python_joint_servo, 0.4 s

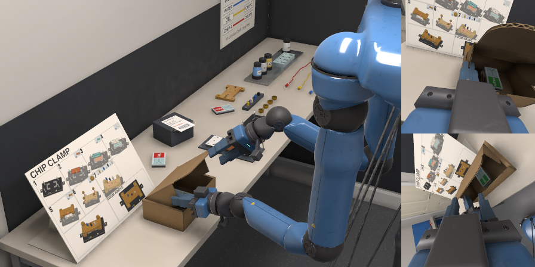R joints -24 -9 129 -3 -68 65, 495 -42 220, 74 27 -62, -34 -64 -69, 47. L joints -27 -6 88 -76 -28 83, 576 76 106, 98 1 -22, 2 -100 3, 2. Torso joints 830. Base. Camera -197 1350 1160, 42 -77 -48, -88 -47 -1
right.servo_j([-0.424, -0.150, 2.248, -0.059, -1.193, 1.135])
right.gripper.move(0.047)
left.servo_j([-0.472, -0.096, 1.544, -1.333, -0.486, 1.452])
left.gripper.move(0.002)
torso.move(0.830)
base.move(0.000, 0.000, 0.000)

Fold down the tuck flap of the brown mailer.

right.servo_j([-0.227, 0.116, 2.096, 0.468, -1.439, 1.343])
left.servo_j([-0.471, -0.096, 1.544, -1.332, -0.485, 1.456])
left.gripper.move(0.000)
